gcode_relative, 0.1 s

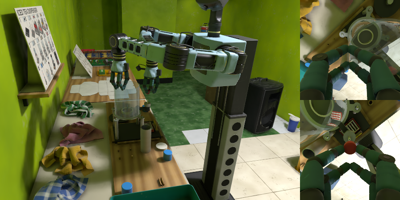R 372 -4 1050, 0 0 -100, -65 -76 0, 17, tips 18 -16 131, 19 17 131, -19 6 127, -19 -6 127. L 540 32 1098, 1 0 -100, -66 -75 -1, 0, tips 18 2 130, 19 -9 132, -19 -6 131, -19 4 130. Base. Camera 640 1082 1484, -21 -89 -40, -97 23 2

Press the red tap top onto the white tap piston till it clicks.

T1 G91 G1 X0.0 Y0.0 Z0.0 A0.0 B0.0 C0.0 S2.4
